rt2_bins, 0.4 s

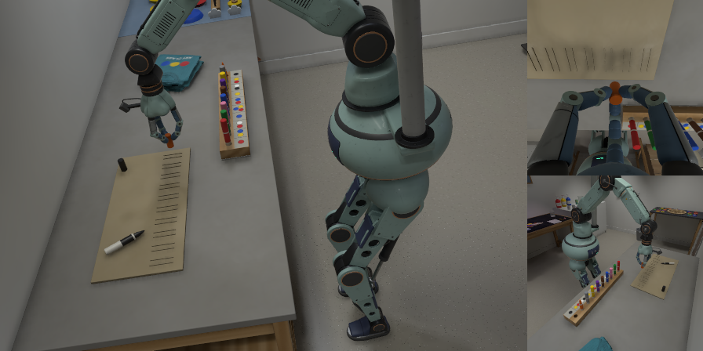R 547 -33 916, -1 1 -100, -48 -88 -1, 12, tips 0 -14 145, 13 7 146, -13 7 146. Base. Camera 226 1161 1720, 4 -77 -64, -99 5 -13

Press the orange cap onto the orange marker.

0 108 39 142 128 129 127 222 128 128 128 128 128 128 128 128 128 128 128 128
